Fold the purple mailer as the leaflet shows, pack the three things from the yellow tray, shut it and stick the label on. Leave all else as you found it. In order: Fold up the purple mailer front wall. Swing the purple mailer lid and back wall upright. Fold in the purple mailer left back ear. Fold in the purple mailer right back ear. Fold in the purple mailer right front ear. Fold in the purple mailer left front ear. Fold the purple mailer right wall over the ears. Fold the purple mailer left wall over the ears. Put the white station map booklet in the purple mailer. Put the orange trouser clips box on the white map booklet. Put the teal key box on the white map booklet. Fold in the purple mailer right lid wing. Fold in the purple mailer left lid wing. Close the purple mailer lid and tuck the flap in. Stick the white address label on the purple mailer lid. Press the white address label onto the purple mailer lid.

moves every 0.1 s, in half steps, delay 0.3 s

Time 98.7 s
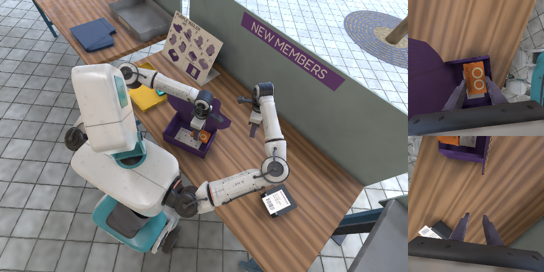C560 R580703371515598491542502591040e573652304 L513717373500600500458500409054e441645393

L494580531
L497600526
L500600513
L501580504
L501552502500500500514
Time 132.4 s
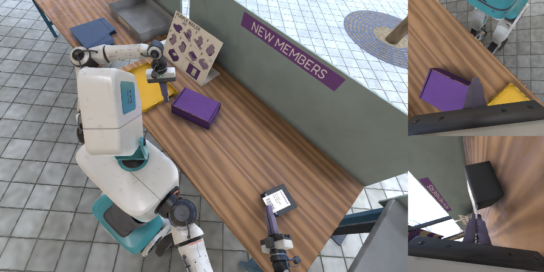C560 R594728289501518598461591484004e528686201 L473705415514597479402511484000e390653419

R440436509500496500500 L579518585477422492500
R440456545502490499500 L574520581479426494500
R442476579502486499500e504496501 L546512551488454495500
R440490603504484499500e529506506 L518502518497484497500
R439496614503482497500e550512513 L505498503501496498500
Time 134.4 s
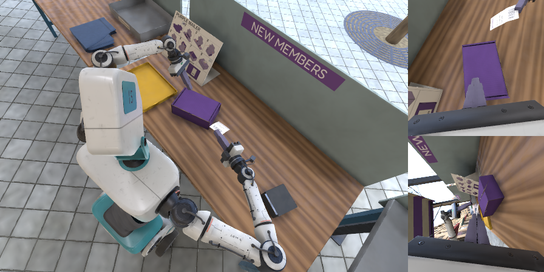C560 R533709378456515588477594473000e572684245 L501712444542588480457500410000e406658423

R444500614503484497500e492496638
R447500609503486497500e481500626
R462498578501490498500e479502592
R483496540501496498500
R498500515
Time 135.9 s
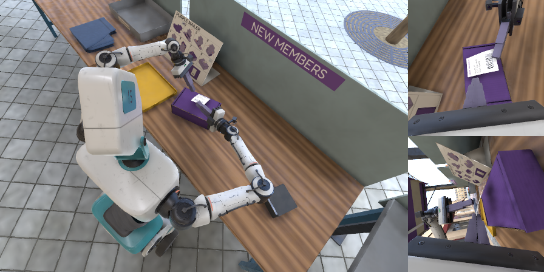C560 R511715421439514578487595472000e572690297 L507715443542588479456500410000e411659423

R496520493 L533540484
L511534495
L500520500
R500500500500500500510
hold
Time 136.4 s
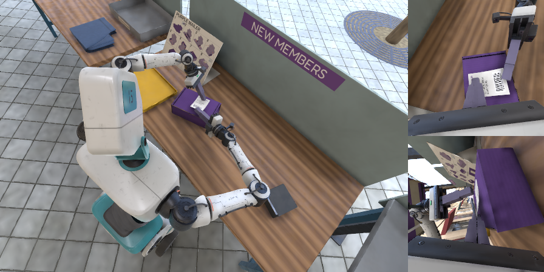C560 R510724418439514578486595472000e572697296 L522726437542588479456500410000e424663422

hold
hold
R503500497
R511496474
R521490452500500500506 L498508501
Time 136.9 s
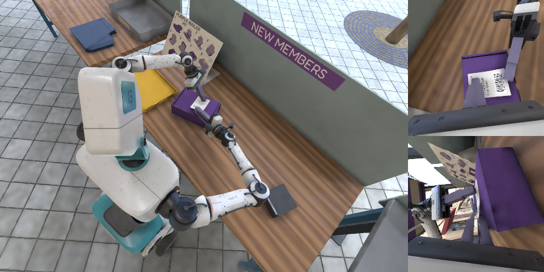C560 R510724418439514578487595473010e572697296 L522727437543588479456500410000e424664422

R538476451 L496496495
R551460460498500501504 L491484484e489478497
R565448466 L481484464
R576440469497498503500 L473498452
R584442473493498504500 L482516466
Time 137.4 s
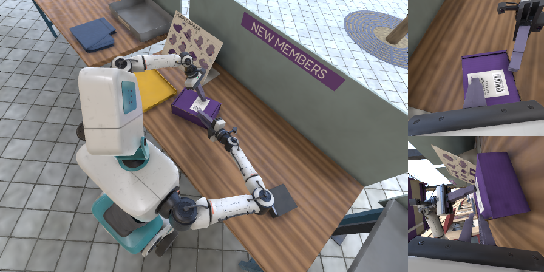C560 R514721410439514578486595473016e574695287 L522727436542588479456500410000e423664422

R587444477491500505540e502444472 L495524489e492504502
R589450478491500505540 L499518498e503510503
R592458479493500504540 L499506498e502504501
R595466483492500502530 L496494493
R587470485494500502500 L491482484
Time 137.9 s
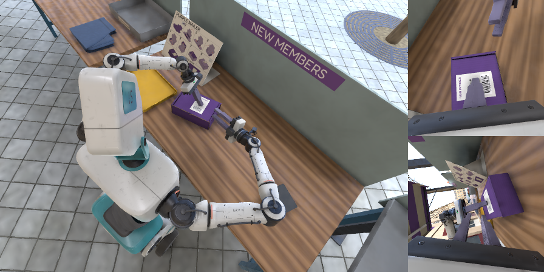C560 R535706402439516577484593468041e577680276 L517727428543588480456500410000e416660423

R552482491496500501500 L484484465
R516494497 L475500451
L482516466
L495522489
L500518500
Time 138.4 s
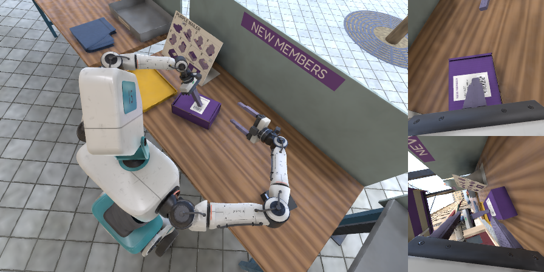C560 R558697397438519576482591462090e576675274 L516725424542588480456500410000e414659423

L498502501500502500540
L489466505501502502540
L475424514499500502540
L445414526500500500540e451468489
L419432538500500500540
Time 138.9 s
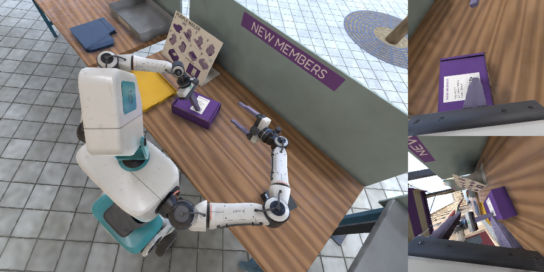C560 R558697397438519576482591462090e576674274 L513728420543588480456501410000e410659423

L409442545500500500540
L407442546498500501522
L405442545
L412446542
L447468526
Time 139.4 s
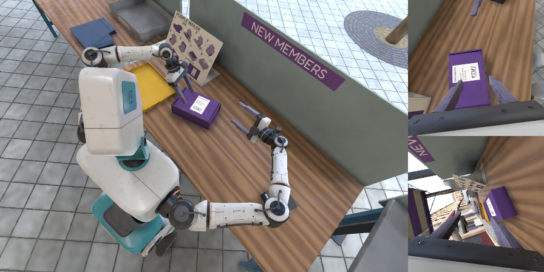C560 R558697397438519576482591462090e576675274 L497709428543588480456501410088e396654421

L484490509
L500500500
hold
L500500500
hold
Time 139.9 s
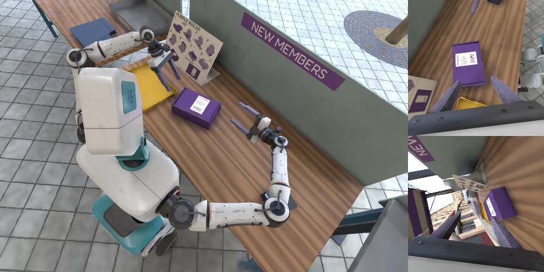C560 R558697397438519576482591462090e576675274 L479698436543588479456500410090e384655419

hold
hold
hold
hold
hold
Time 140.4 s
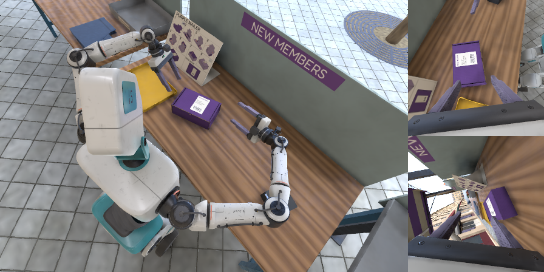C560 R558697397438519576482591462090e576674274 L479698436542588479456500410090e385655419

hold
hold
hold
hold
hold
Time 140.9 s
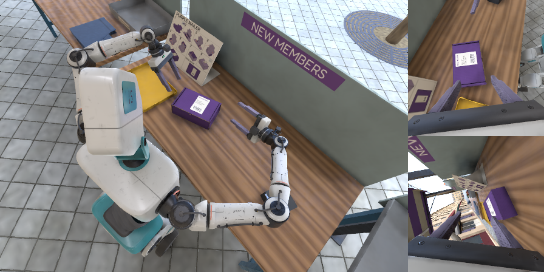C560 R558697397438519576482591462090e576674274 L479698436542588479456500410090e385655419

done
